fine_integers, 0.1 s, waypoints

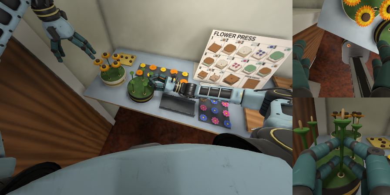R 484 -92 116, 45 89 2, 89 -45 3, 1, tips 19 -7 131, 19 10 132, -19 9 131, -19 -8 132. L 530 232 280, 0 0 -100, 0 -100 0, 112, tips 19 66 131, 19 -66 131, -19 -66 131, -19 66 131. Base. Camera 120 -10 551, 50 -7 -86, -14 -99 0
48364,-9213,11621,-15212,-9684,-15752,128,1863,-744,13063,1857,1005,13206,-1857,907,13150,-1857,-850,13160,53039,23236,27988,-31411,-2,28,11170,1857,6611,13104,1857,-6613,13101,-1857,-6613,13101,-1857,6614,13101,0,0,0

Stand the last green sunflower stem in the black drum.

48356,-9229,10317,-15198,-9598,-15757,93,1862,-368,12982,1857,354,12963,-1857,306,12927,-1857,-385,12993,53063,23275,27936,-31415,-2,15,11170,1857,6611,13103,1857,-6613,13101,-1857,-6613,13101,-1857,6615,13101,-14,-19,4
